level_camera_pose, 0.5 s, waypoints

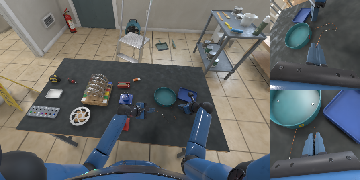R 340 792 427, -27 83 49, 88 0 47, 8. L 113 712 358, 77 55 31, -1 50 -86, 2. Base. Camera 1611, 0 81 59, 100 0 0
R585698357473583549588500547008 L528678340577555531499550414002 B500500500

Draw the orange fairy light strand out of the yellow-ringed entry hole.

R585698355471581551587500549000 L528678340577555531499550414000
